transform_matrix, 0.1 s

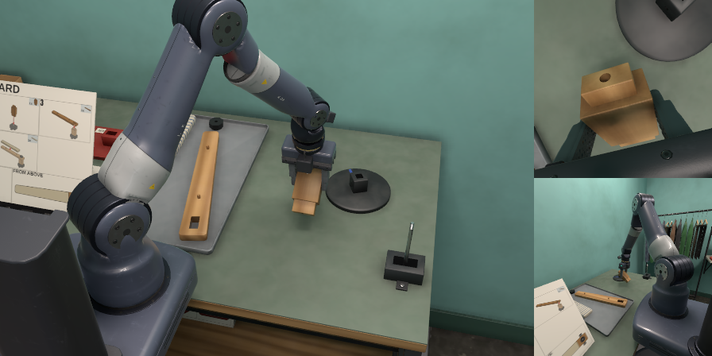R 453 -270 95, 15 -1 -99, -4 -100 0, 59. Base. Camera -606 -467 1008, 74 21 -64, 25 -97 -2
matrix: 0.988 -0.042 0.151 0.453 -0.042 -0.999 -0.006 -0.270 0.151 0.000 -0.989 0.095; gripper: 0.059
base: 0.000 0.000 0.000

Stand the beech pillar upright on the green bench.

matrix: 0.955 0.010 0.296 0.455 0.008 -1.000 0.007 -0.270 0.296 -0.004 -0.955 0.100; gripper: 0.050
